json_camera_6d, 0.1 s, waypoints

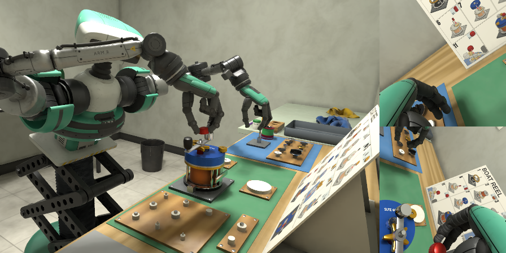R 34 3 676, 11 98 14, 95 -15 28, 18, tips 15 29 124, 24 62 125, 6 61 125, -10 43 56, -22 42 51. L 223 -5 961, -5 97 25, -89 -16 42, 29, tips 15 -24 124, 24 -69 125, 6 -69 125, -10 -40 66, -22 -40 59. Base. Camera 356, 5 -97 -25
{"right": {"position": [0.034, 0.003, 0.676], "rotation": [-0.294, -0.106, 0.950, 0.949, -0.146, 0.278], "gripper": 0.018, "thumb": [0.015, 0.029, 0.124], "index": [0.024, 0.062, 0.125], "middle": [0.006, 0.061, 0.125], "ring": [-0.010, 0.043, 0.056], "little": [-0.022, 0.042, 0.051]}, "left": {"position": [0.223, -0.005, 0.961], "rotation": [-0.447, 0.203, -0.871, -0.893, -0.158, 0.421], "gripper": 0.029, "thumb": [0.015, -0.024, 0.124], "index": [0.024, -0.069, 0.125], "middle": [0.006, -0.069, 0.125], "ring": [-0.010, -0.040, 0.066], "little": [-0.022, -0.040, 0.059]}, "base": [0.000, 0.000, 0.000]}

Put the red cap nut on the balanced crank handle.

{"right": {"position": [0.033, 0.002, 0.717], "rotation": [-0.113, -0.225, 0.968, 0.993, -0.001, 0.116], "gripper": 0.003, "thumb": [0.015, 0.043, 0.120], "index": [0.023, 0.056, 0.123], "middle": [0.006, 0.054, 0.123], "ring": [-0.010, 0.043, 0.056], "little": [-0.021, 0.041, 0.051]}, "left": {"position": [0.223, -0.005, 0.962], "rotation": [-0.447, 0.202, -0.872, -0.893, -0.158, 0.421], "gripper": 0.029, "thumb": [0.015, -0.024, 0.125], "index": [0.024, -0.069, 0.125], "middle": [0.006, -0.069, 0.126], "ring": [-0.010, -0.040, 0.065], "little": [-0.022, -0.040, 0.059]}, "base": [0.000, 0.000, 0.000]}
